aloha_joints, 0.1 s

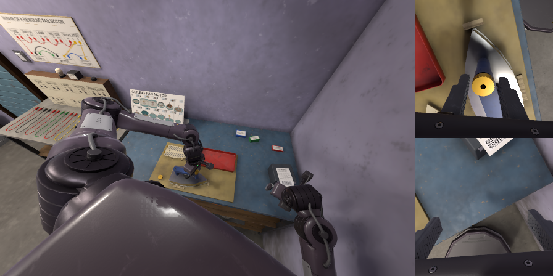R joints -5 12 -24 119 -14 -91 41, 433 -101 237, 34 0 -94, 0 -100 0, 110. L joints 55 67 -92 110 -61 -24 -142, 345 290 140, 1 0 -100, -100 -3 -1, 36. Torso joints 932. Head 36 51. Camera 116 47 838, 51 37 -78, 59 -81 0
[0.958, 1.164, -1.601, 1.915, -1.058, -0.418, -2.472, 0.33, -0.093, 0.203, -0.415, 2.080, -0.249, -1.593, 0.709, 1.00, 0.932, 0.629, 0.891]

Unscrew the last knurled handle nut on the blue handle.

[0.968, 1.165, -1.613, 1.913, -1.054, -0.411, -2.657, 0.00, -0.093, 0.203, -0.415, 2.080, -0.249, -1.593, 0.709, 1.00, 0.932, 0.627, 0.892]
